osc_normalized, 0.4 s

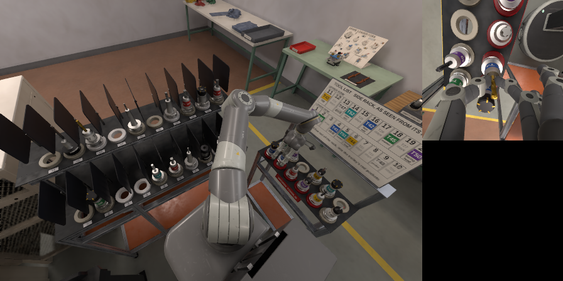R 142 -617 992, 0 0 -100, 1 100 0, 3, tips 0 -13 175, 30 95 176, 0 13 178, -30 94 176. Base. Head -40 52. Camera -2 106 1843, 47 -40 -79, -64 -77 0

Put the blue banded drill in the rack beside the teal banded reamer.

[0.000, -0.002, 0.140, 0.000, 0.000, 0.000, 1.00, 0.000, 0.000, 0.000, 0.000, 0.000, 0.000, 0.000, 0.000, 0.000, 0.000, 0.000, 0.000, 0.000, 0.000, 0.000, 0.000, 0.000]
